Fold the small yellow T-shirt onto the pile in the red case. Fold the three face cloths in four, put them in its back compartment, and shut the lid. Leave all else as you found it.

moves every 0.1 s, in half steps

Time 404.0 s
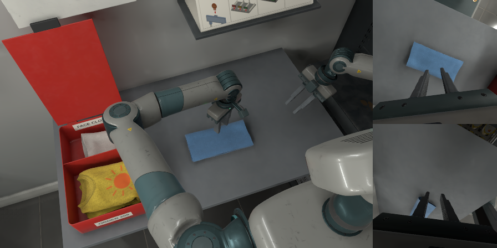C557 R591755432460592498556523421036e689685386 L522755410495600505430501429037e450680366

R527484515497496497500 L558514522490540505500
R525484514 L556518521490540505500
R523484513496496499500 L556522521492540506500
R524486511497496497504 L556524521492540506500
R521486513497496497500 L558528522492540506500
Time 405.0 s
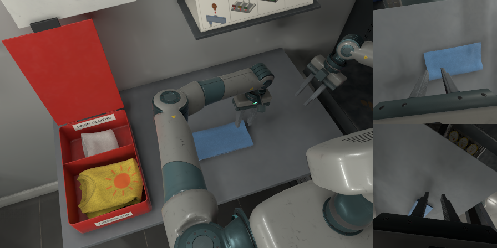C557 R600751438463592492561518422040e689682387 L544765419488599496404487475040e481682378

hold
hold
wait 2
L501506498
L501516498
L505530497
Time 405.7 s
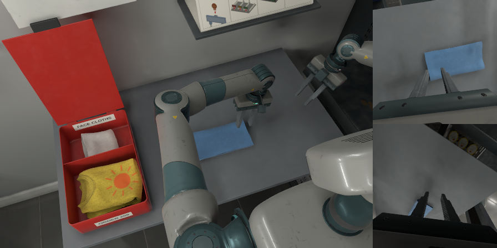C557 R600751438463593492560518422040e689682387 L544767420488599496404487476040e481683378

L507540498500498500500
L509546499
L509548499502496501500
L509546499
L507546498502496501500
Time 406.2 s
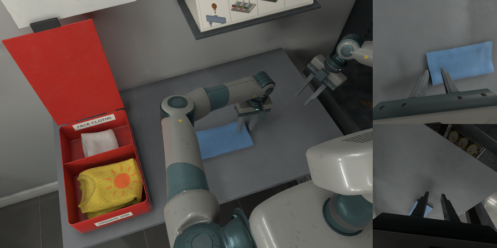C557 R600751438463593492560518422040e689682387 L546776420488599496404487474040e485689377

L504536499
L504528499
L503516499
hold
hold
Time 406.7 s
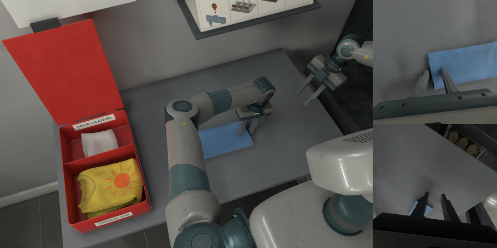C557 R600751438463593492560518422040e689682387 L547782420488599496405487473040e487692376

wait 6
L497498497
L497502497
L497504497
L499506497
L499506497
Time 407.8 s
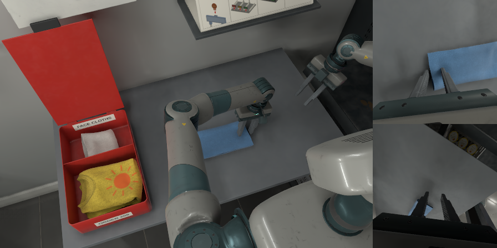C557 R600751438463593492560518422040e689682387 L547783420488599496405487473040e487693376

L497508497
hold
hold
hold
hold
L495506496500500500495
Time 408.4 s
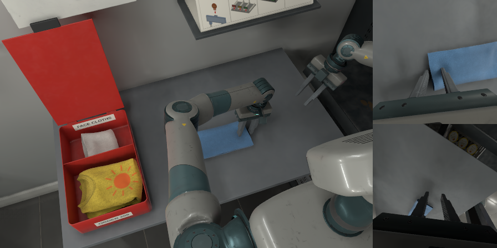C557 R600751437463593492560518422040e689682387 L547783420488599496405487473040e487693376

L493504496
L491504495500500500493
L489504495
L489504495500500500490
L487502494500500500490
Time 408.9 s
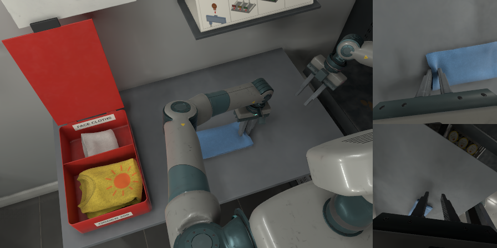C557 R600751438463592492560518422040e689682387 L546783420488599496405487473021e486693376

L487504494500500500492
L485504493
L483506493
hold
hold
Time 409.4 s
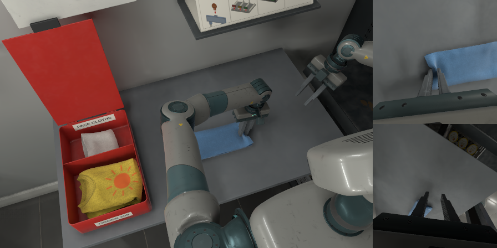C557 R600751438463592492560518422040e689682387 L544783419488599497405488473015e484693376

L491504495499498502496
L493504496499500502509
L493506496499500502490
L493506496499500502508
hold
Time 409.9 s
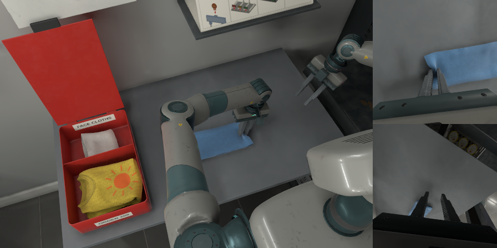C557 R600750437463592492560518422040e689682387 L544783419488599497405488473014e484692376

L499498497500500500500
hold
hold
hold
hold
L499500497500500500493
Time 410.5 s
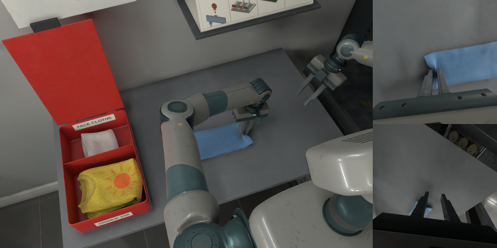C557 R600751438463593492561518422040e689682387 L544783419488599496405488473014e484692376

L499500497500500500493
L498500499500500500494
L498500499500500500494
L499500497500500500494
L499500497500500500495
L499500497503500499495
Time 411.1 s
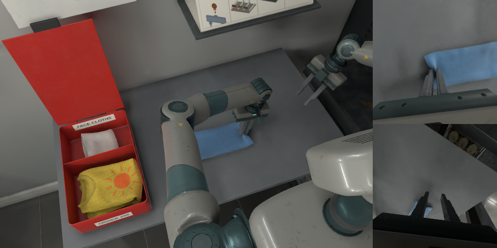C557 R600750438463593492560518422040e689682387 L544782419488599496405487473010e484692376

L499500497503500499495
hold
L498502499500500500500
hold
hold
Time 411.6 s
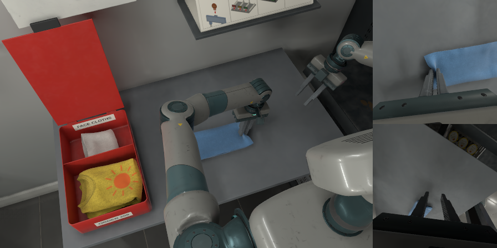C557 R600750438463593492560518422040e689682387 L544782419488599496405488473010e484692376

hold
L497490497501500496500
L493476496502500494500
L487460496503500490500
L481450492504500489500
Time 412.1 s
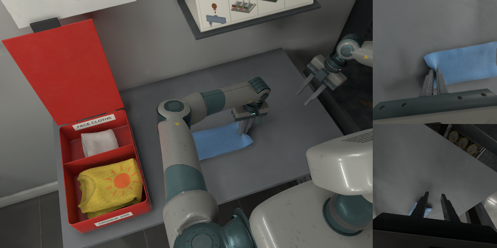C557 R600751438463592492560518422040e689682387 L544780419490599497404489473009e481691375

L474444490504500489500
L468444488503500490500
L462448486503500490500
L460456486500498492500
L470468489
